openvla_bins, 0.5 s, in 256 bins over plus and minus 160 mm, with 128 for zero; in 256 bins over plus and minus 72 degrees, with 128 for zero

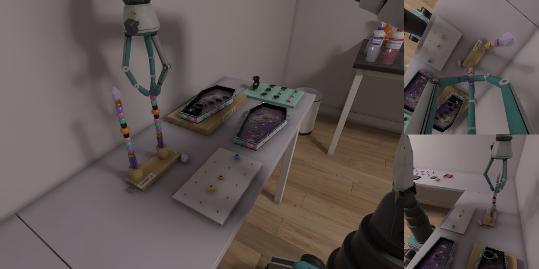R -132 -116 614, 3 82 58, -87 -27 42, 13, tips 0 -13 199, 10 7 200, -12 7 200. Camera 492, -3 -82 -57

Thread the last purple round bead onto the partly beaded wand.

128 128 128 128 128 128 116 128 83 134 161 147 135 94 147 135
